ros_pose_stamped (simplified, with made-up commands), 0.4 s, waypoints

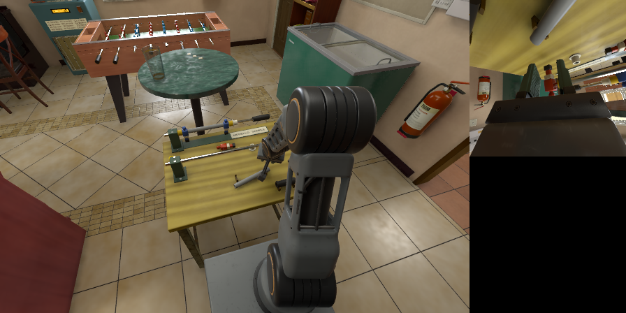R 484 -125 82, 44 -16 -89, 46 89 6, 31. Camera 15 146 692, 63 -17 -75, -26 -97 0
pose: {position: {x: 0.4839, y: -0.1252, z: 0.0819}, orientation: {x: 0.235, y: 0.942, z: -0.027, w: 0.238}}
gripper: {position: 0.0313}

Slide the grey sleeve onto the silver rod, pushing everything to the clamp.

pose: {position: {x: 0.4654, y: -0.0787, z: 0.0719}, orientation: {x: 0.430, y: 0.899, z: 0.003, w: 0.081}}
